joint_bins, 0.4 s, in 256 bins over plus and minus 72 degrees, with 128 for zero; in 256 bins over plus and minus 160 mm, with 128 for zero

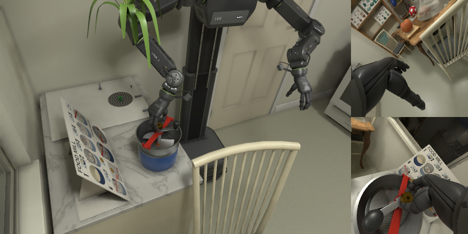R joints 72 69 -109 100 35 -68 118, 463 -447 201, 1 0 -100, 47 -88 0, 24, tips 12 22 104, 21 58 105, 5 58 105, -8 33 51, -17 33 46. L joints 47 44 -66 108 27 -72 62, 534 159 256, 0 0 -100, -100 0 0, 81, tips 13 10 103, 18 -89 104, 3 -89 105, -11 -90 102, -24 -88 86. Torso joints 938. Base. Camera 1180 -667 898, -70 28 -65, 33 94 6

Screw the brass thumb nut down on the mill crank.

146 107 107 103 174 112 172 28 128 126 130 128 130 129 128 129 128 127 129 126 128 128 126 128 128 128 128 128 128 128 255 128 128 128 128 128 128 128 128 128 128 128 128 128 128 128 128 128 128 128
